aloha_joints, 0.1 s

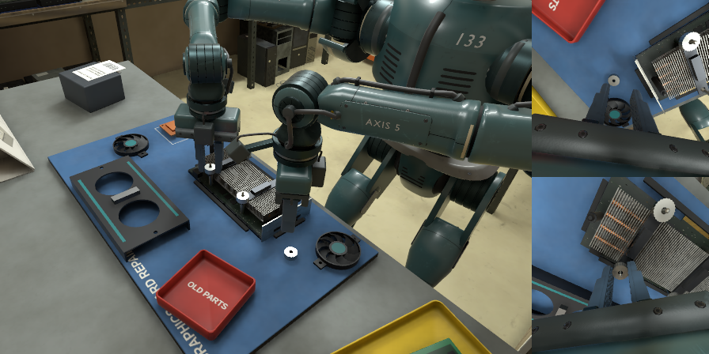R joints 96 49 -97 103 -87 87 -166, 458 -219 68, -1 0 -100, -65 76 0, 22. L joints 100 12 -98 84 100 -85 -158, 469 -3 95, 0 1 -100, -76 -65 -1, 30. Torso joints 299. Base. Camera 833 283 544, -57 -53 -63, -71 70 5
[1.746, 0.203, -1.714, 1.466, 1.749, -1.492, -2.763, 0.28, 1.673, 0.854, -1.697, 1.805, -1.514, 1.513, -2.904, 0.20, 0.299, 0.000, 0.000, 0.000]

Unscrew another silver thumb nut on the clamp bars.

[1.745, 0.203, -1.712, 1.466, 1.749, -1.494, -2.789, 0.28, 1.672, 0.851, -1.694, 1.799, -1.513, 1.516, -2.957, 0.29, 0.299, 0.000, 0.000, 0.000]
